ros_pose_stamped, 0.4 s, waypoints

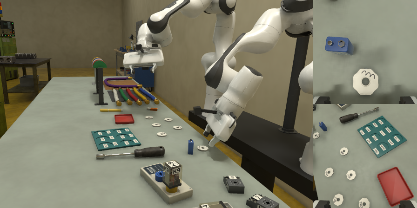R 568 -222 244, 26 63 -73, 86 -49 -11, 80. L 437 188 47, 45 -16 -88, -34 -94 0, 80. Camera 910 908 383, -34 -91 -25, -94 34 2
right_pose: {position: {x: 0.5676, y: -0.2215, z: 0.2445}, orientation: {x: -0.815, y: -0.450, z: -0.285, w: 0.227}}
right_gripper: {position: 0.0800}
left_pose: {position: {x: 0.4366, y: 0.1876, z: 0.0468}, orientation: {x: 0.954, y: -0.170, z: 0.243, w: 0.041}}
left_gripper: {position: 0.0800}

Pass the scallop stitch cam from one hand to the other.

right_pose: {position: {x: 0.5677, y: -0.2216, z: 0.2443}, orientation: {x: -0.815, y: -0.451, z: -0.285, w: 0.227}}
left_pose: {position: {x: 0.4513, y: 0.1813, z: 0.0166}, orientation: {x: 0.954, y: -0.171, z: 0.242, w: 0.042}}
left_gripper: {position: 0.0560}
